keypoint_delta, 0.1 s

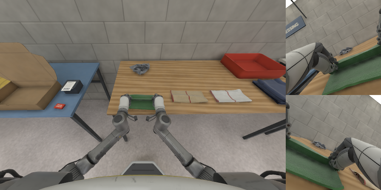R 85 585 470, -13 68 72, 7 -72 69, 2, tips 17 41 134, 26 57 137, 7 61 138, -12 55 132. L -101 583 470, 11 68 72, 8 72 -69, 0, tips 17 -42 135, 26 -56 136, 6 -57 137, -11 -54 131. Base. Head 0 49. Camera 623, 0 75 66, 100 0 0

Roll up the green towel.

R499497501499512488501488511t498489500i500514499m499510497r500513500 L501496503501513487498487513t498513499i500485499m501488499r500485500 B500500500
